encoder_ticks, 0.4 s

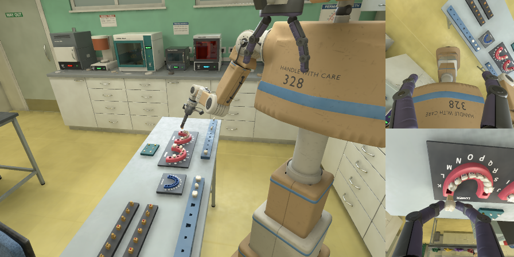R joints 15 18 117 83 -13 -84 -147, 38 -718 83, 28 -31 -91, 76 65 1, 16, tips 0 -17 146, 0 16 146. L joints 164 -18 -125 75 -21 81 -54, 281 -43 575, 0 0 -100, 0 -100 0, 126, tips 0 75 146, 0 -74 147. Torso joints 698. Base. Camera 771 225 679, -58 -67 -46, -75 67 -3
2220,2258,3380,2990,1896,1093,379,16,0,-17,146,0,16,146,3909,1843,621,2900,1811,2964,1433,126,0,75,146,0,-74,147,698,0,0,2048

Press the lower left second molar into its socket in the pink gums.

2217,2253,3371,2989,1910,1105,380,2,0,-5,141,0,-2,139,3909,1843,622,2901,1811,2963,1433,126,0,75,146,0,-74,147,698,0,0,2048
